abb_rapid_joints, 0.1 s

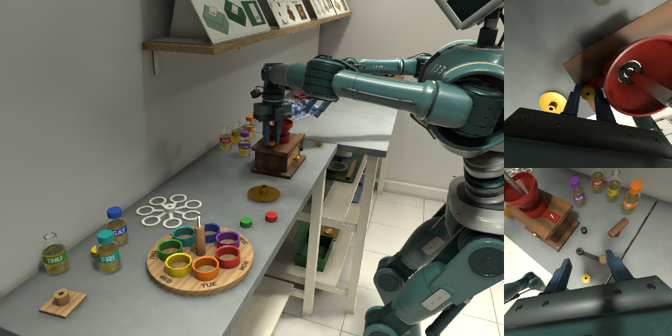R joints 59 74 -61 107 -86 53 -19, 507 -292 135, 46 46 -76, 71 -71 0, 63. L joints 97 5 -106 60 -76 81 11, 557 15 116, 1 0 -100, -67 -74 -1, 25. Torso joints 417. Base. Camera 167 1106 547, 35 -84 -42, -92 -39 1
T_ROB_R: MoveAbsJ [58.8,74.0,-60.5,106.6,-86.1,52.6,-18.6], vmax, fine, tool0;
T_ROB_R: g_MoveTo 63.0;
T_ROB_L: MoveAbsJ [97.4,5.3,-105.7,59.9,-76.4,80.6,10.6], vmax, fine, tool0;
T_ROB_L: g_MoveTo 25.4;
Set_torso [416.5];
Set_base [0.0,0.0,0.0];

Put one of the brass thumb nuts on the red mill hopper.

T_ROB_L: MoveAbsJ [97.2,5.4,-105.3,59.9,-76.8,80.8,4.9], vmax, fine, tool0;
T_ROB_L: g_MoveTo 0.2;
Set_base [0.1,0.1,0.0];
